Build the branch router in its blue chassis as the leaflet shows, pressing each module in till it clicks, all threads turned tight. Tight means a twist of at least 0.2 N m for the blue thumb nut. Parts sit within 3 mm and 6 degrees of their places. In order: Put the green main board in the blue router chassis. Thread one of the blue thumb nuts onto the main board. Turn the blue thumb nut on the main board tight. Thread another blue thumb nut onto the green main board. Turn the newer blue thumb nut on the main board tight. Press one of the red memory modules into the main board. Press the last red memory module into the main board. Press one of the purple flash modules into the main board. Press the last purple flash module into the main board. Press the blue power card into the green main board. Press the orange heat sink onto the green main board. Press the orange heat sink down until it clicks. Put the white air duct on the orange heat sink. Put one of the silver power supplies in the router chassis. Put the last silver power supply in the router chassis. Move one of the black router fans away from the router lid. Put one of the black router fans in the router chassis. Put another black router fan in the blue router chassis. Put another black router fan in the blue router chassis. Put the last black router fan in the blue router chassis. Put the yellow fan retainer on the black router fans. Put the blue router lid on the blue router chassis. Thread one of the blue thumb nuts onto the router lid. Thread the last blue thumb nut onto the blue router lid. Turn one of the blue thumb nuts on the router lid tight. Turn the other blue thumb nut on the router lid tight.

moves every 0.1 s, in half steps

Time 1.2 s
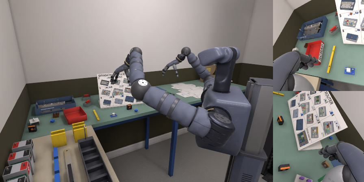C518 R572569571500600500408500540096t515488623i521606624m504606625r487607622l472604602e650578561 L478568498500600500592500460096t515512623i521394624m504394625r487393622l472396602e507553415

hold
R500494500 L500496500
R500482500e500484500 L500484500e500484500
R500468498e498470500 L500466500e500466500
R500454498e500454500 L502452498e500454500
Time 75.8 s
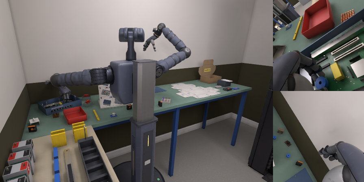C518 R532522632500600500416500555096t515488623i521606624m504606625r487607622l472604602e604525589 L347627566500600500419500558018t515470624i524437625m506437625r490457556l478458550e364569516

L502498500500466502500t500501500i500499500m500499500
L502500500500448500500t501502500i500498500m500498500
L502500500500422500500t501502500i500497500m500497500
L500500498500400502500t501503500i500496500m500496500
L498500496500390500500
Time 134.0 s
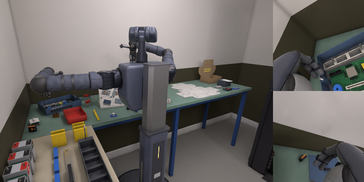C518 R489555625499600500501500600029t515525624i524569625m507569625r490540566l479539560e568529599 L330605533500600500585500448033t515477625i524429625m506429626r490460566l479461559e379556443

L496568500e497502508
L502548500500498500500
L502524502
L502510500
hold
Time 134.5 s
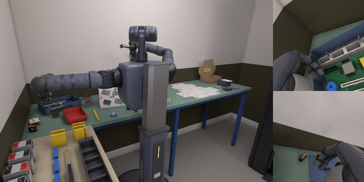C518 R489555625499600500501500600029t515525624i524569625m507569625r490540566l479539560e568528599 L330614533500600500586500449033t515477625i524429625m506429626r490460566l479461559e378556444

hold
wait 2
L500516500t500499500i500501500m500501500
L500536502500502502500
L500546500
L500544500
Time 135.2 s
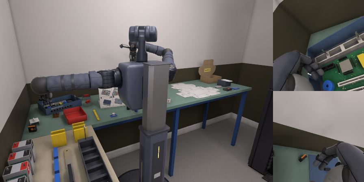C518 R489555625499600500501500600029t515525624i524569625m507569625r490540566l479539560e568528599 L330620533499600500585501448031t515476625i524430625m506430626r490460566l479461559e378557445

L500538500
L502532500
L500518500
hold
hold
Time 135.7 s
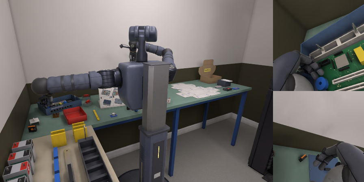C518 R489555625499600500501500600029t515525624i524569625m507569625r490540566l479539560e568528599 L330627533499600500585501448031t515476625i524430625m506430626r490460566l479461559e378559446

hold
L502498500500504500500t500494500i500505500m500506500
L502498498500512498500
L500500498500522498500t500494500i500505500m500506500
L500500498500534500500t500495500i500505500m500506500
L500500498500548500500t500500499i500505500m500501499
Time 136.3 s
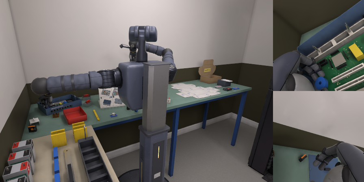C518 R489555625499600500501500600029t515525624i524569625m507569625r490540566l479539560e568528599 L330627533500600500576500435020t516471625i524436626m506435626r490460566l479461559e378558445

L500502500500558500500t499498499i500501500m500502499
L500502500500564500500t500487496i499505498m500507497r500500499l500500499
L500500498500566500500t501476492i498510496m500512495r500500497l500500497
L500500500500568500500t502472490i498512495m500514494
L500500500500568500500t502471489i498513495m499515493r500500497
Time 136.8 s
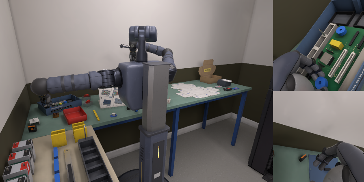C518 R489555625499600500501500600029t515525624i524569625m507569625r490540566l479539560e568528599 L330627533500600500529500404017t516469624i523437625m506437625r491460564l479460557e378559446

L498498500500572500500t501472489r500500497l501499498
L500498502500584500500l501499498
L500498502500590500500r500500497l501499498
L500498502502560500500r500500497l500500498
L502498502502524500500
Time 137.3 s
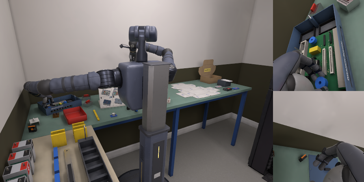C518 R489555625499600500501500600029t515525624i524569625m507569625r490540566l479539560e568528599 L330627533500600500463500407016t518469624i524437625m505437625r491460560l479459554e375565461

Lt499472489m501514494r499499497l500500498
hold
Lt499481494i499509498m500509497r500499499
L502498502498494500500t500493498i500503499m499504498r500500501
L502498502498484500500t501500500i500499500m499500500l500500501
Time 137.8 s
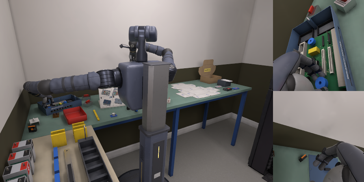C518 R489555625499600500501500600029t515525624i524569625m507569625r490540566l479539560e568528599 L330627533500600500462500407018t516470625i524437625m506437626r490459557l479459552e375565461

L500500502500470500500t501502500i500497500m499498500r500501501
L500500500500458500500t501502500i500496500m499497500
L500500498500442500500t501502499i500495500m499496499
L500500498500428500500i500498500
L502500498500424500500t500502500m500498500
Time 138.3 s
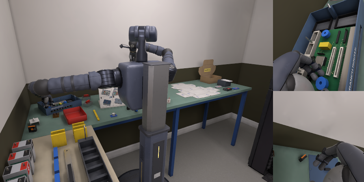C518 R489555625499600500501500600029t515525624i524569625m507569625r490540566l479539560e568528599 L330627533500600499506499400026t517474624i524432625m504433625r490460558l478459553e377561449

L502498500500428500500t499501500m501499500r500500503l500500502
L500500500500432500500t498501500i500499500
L500500502500434500500m501500500r500501503l501502503
L500500500500432500500m501500500r500500502l501502503
L500498500502428500500r500500502l501501503
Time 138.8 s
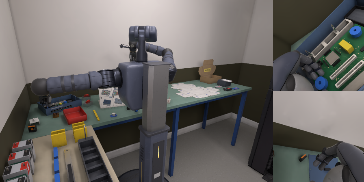C518 R489555625499600500501500600029t515525624i524569625m507569625r490540566l479539560e568528599 L330627533501600499564499423028t516475624i524432625m506432625r491461562l479461556e378559444

L500498500502426500500r500500502l500500502
L498498502500446502500r500500502l500500502
L498500502500474502500
Lr500499501
Lr500499501l500500501
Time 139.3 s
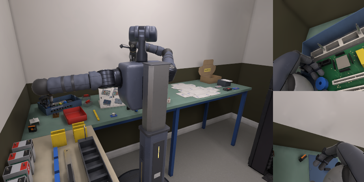C518 R489555625499600500501500600029t515525624i524569625m507569625r490540566l479539560e568528599 L330627533500600500588500453028t515475624i524432625m506432625r491461565l479461559e378560447

Lr500499501
L500500500500504500500t500496500i500504500m500504500
L500500500500510500500
L500500498500524500500t499496500i500504500m500504500
L500500500500538500500t499501500i500504500m500504500
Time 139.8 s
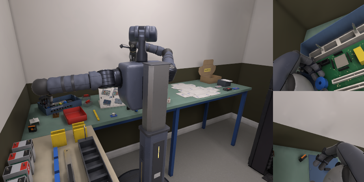C518 R489555625499600500501500600029t515525624i524569625m507569625r490540566l479539560e568528599 L330627533500600500584500445022t516472624i524435625m506435625r491460566l479461560e378560445

L500500498500550498500t499500500i500499500m501500500
L502500498500560498500t501489497i499505498m500504498r499500499l500499499
L502500500500564500500t502478493i498510497m500509496r499500497l501500497
L500500502500566500500t503473490i498515495m499513494r500500497
L500498502500566500500t502481494i498512497m500510496r500500497l501500497
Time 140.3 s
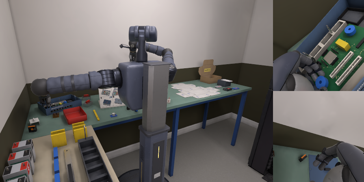C518 R489555625499600500501500600029t515525624i524569625m507569625r490540566l479539560e568528599 L330627533500600500545499410018t515469623i524435625m506437625r490460563l479461557e378560444

L502498502500566500500t501483495i498510498m500508497r500500497l501500497e492504526
L502498500500568500500i498509497m500507497r500500497
L502498502500578500500i498509497l500500498
L502498502502590500500r500499497l500500498
L504498502502576500500t502482494i498510497m500508497l500499498
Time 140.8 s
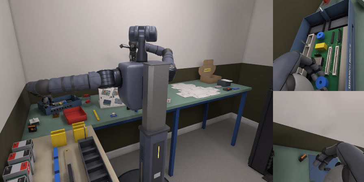C518 R489555625499600500501500600029t515525624i524569625m507569625r490540566l479539560e568528599 L330627533500600500477500403018t515469624i524435625m506437625r490460559l479461554e376563457

L504498502502540500500t502479492i498511496m500509496l500499498
Lt502476491i498512496m500510496r500499499
Lt502475490i498513496l500499499
Lm500511495r499499499
L504498500498496500500t501487496i499506498m500506498r500500499
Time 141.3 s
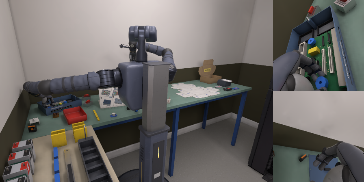C518 R489555625499600500501500600029t515525624i524569625m507569625r490540566l479539560e568528599 L330627533500600501461501408017t515469624i523436625m506437625r490459557l478459552e375565462

L504498500498490500500t501500500i500500499m500501500r500501500l500501500
L502500500500478502500t501502500i500498500m500499500
L502500500500464502500t501502500i500497500m500497500r500500501
L502500498500448500500t501501500m500497500
L500500498498434500500i500499500
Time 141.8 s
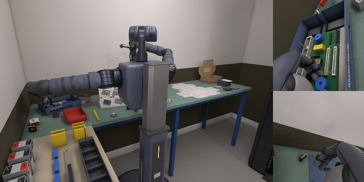C518 R489555625499600500501500600029t515525624i524569625m507569625r490540566l479539560e568528599 L330627533500600500486500401024t514473624i523433625m506435625r490459557l478460552e376563454

L500500498498426500500
L500498500500426502500t501501500m500499500r500500502l501500502
L502498500502430500500t500501500m500499500
L502498502502432500500
L500500500500432500500i500499500m500499500r500500502l500500502
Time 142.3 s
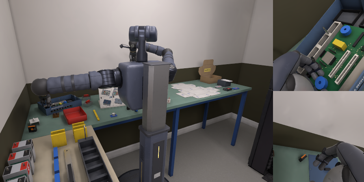C518 R490555625499600500501500600029t515525624i524569625m507569625r490540566l479539560e568528599 L330627533500600499549499413026t515474624i523433625m506433625r490459559l479460554e378559444

L500500502500430500500
L500500500500428500500t500501500m500499500r500500503l500501504
L498500502500434502500r499500503l500501504
L498498500500458502500r499500503
Lr500500502
